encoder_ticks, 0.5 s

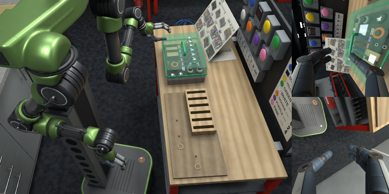R joints 3 -50 138 0 -108 0, 170 -225 957, 35 -2 -94, 94 -4 35, 40, tips 0 -29 145, 12 28 146, -12 28 146. L joints 87 -12 132 28 -109 -61, 266 542 1125, 89 24 -38, -37 -9 -92, 45, tips 0 32 146, 12 -30 147, -12 -30 147. Torso joints 768. Base. Camera 468 -673 2077, -18 60 -78, 98 21 -6
2080,1480,3619,2048,823,2047,40,0,-29,145,12,28,146,-12,28,146,3042,1913,3550,2364,810,1354,45,0,32,146,12,-30,147,-12,-30,147,768,0,0,2048

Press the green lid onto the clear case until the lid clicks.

done
